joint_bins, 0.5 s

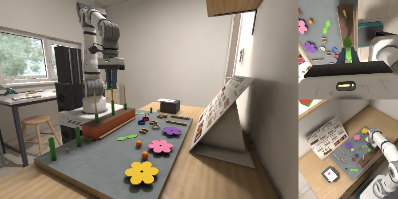R joints 31 -6 124 0 62 -120, 350 -175 208, 0 0 -100, -100 2 0, 17. Torso joints 397. Camera 748 -665 281, -39 90 -21, 91 40 2

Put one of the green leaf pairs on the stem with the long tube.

128 131 133 128 120 128 28 128
